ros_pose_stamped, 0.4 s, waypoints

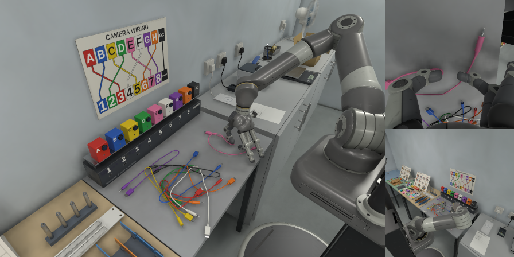R 456 42 864, -5 11 -99, -99 13 7, 31, tips 0 -28 158, 30 125 157, 0 26 160, -30 125 157. Base. Camera 1 725 1558, 59 -54 -60, -67 -75 1
pose: {position: {x: 0.4560, y: 0.0418, z: 0.8637}, orientation: {x: -0.658, y: 0.751, z: 0.059, w: 0.018}}
gripper: {position: 0.0305}
thumb: {thumb_x: 0.0000, thumb_y: -0.0281, thumb_z: 0.1580}
index: {index_x: 0.0303, index_y: 0.1248, index_z: 0.1568}
middle: {middle_x: 0.0000, middle_y: 0.0257, middle_z: 0.1599}
ring: {ring_x: -0.0303, ring_y: 0.1248, ring_z: 0.1568}
base: {forward: 0.0000, left: 0.0000, turn_left: 0.000}

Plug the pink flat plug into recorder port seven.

pose: {position: {x: 0.4559, y: 0.0416, z: 0.9329}, orientation: {x: -0.658, y: 0.751, z: 0.059, w: 0.018}}
gripper: {position: 0.0308}
thumb: {thumb_x: 0.0000, thumb_y: -0.0281, thumb_z: 0.1582}
index: {index_x: 0.0303, index_y: 0.1253, index_z: 0.1564}
middle: {middle_x: 0.0000, middle_y: 0.0256, middle_z: 0.1602}
ring: {ring_x: -0.0303, ring_y: 0.1248, ring_z: 0.1567}
